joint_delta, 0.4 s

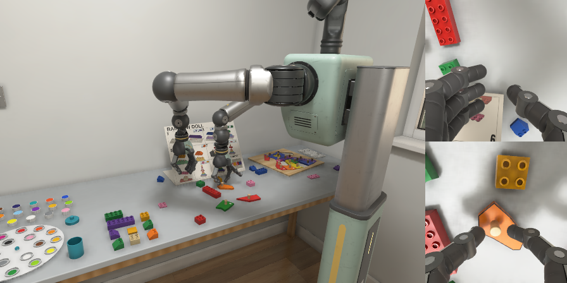R joints 81 -4 -115 75 -68 -2 -92, 472 42 37, -1 -7 -100, -12 -99 7, 24, tips 0 -22 145, 23 103 129, 0 20 147, -23 99 132. L joints 88 35 -107 86 -69 2 36, 561 207 111, -2 -7 -100, 26 96 -7, 24, tips 0 22 145, 23 -20 146, 0 -20 147, -23 -20 147. Torso joints 783. Base. Camera -341 912 608, 68 -67 -30, -69 -72 3

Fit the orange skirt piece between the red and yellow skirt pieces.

R493498494490507497495499t500500500i500501500m500500501r500505495 L500500500500500500500501t500500500i500500500m500500500r500501500 B500500500
